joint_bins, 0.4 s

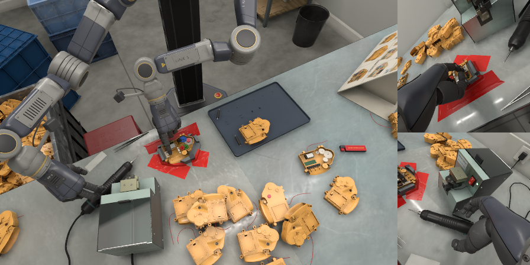R joints 49 68 -36 38 68 -93 -47, 562 -435 82, -23 20 -95, 85 51 -10, 60, tips 15 10 124, 23 84 125, 6 85 125, -10 40 66, -21 39 60. L joints -27 69 -81 62 31 -93 98, 446 -196 24, 0 0 -100, -99 -17 0, 0, tips 33 -79 94, 29 -110 121, 5 -40 64, -10 -37 59, -22 -38 54. Torso joints 489. Base. Camera 883 -178 738, -50 11 -86, 28 96 -4

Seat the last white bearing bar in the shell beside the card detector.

128 128 128 128 128 128 128 161 128 128 128 128 128 128 128 128 128 128 128 128 128 128 128 126 130 130 126 129 127 127 0 128 128 128 128 128 128 128 128 128 128 128 128 128 128 128 128 128 128 128
